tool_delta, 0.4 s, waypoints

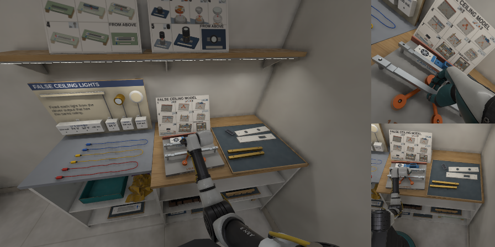R 47 602 526, -5 100 -4, -21 3 98, 13, tips 15 34 125, 21 61 125, 4 62 124, -10 40 66, -21 39 60. Base. Camera 1469, 0 59 80, 100 -1 0

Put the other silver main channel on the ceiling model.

R500500485499500500517t500490499i501508500m501508501r500500500l501500500 B500501500
